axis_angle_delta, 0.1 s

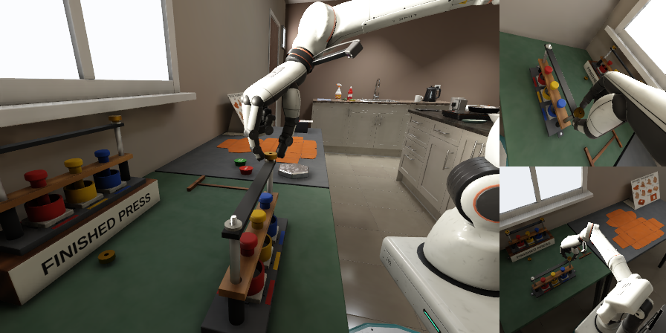R 486 -74 193, 0 0 -100, 88 48 0, 15, tips 23 42 176, 22 93 177, 10 63 99, -14 59 88, -31 58 80. Base. Camera 509 453 337, 4 -94 -33, -100 -4 0

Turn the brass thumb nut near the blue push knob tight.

position: 0.0 0.0 0.0; gripper: 1.7; thumb: -1.1 0.0 0.0; index: 1.0 0.1 0.0; middle: 0.0 0.0 -0.1; ring: 0.0 0.0 0.0; little: 0.0 0.0 0.0
base: 0.0 0.0 0.0
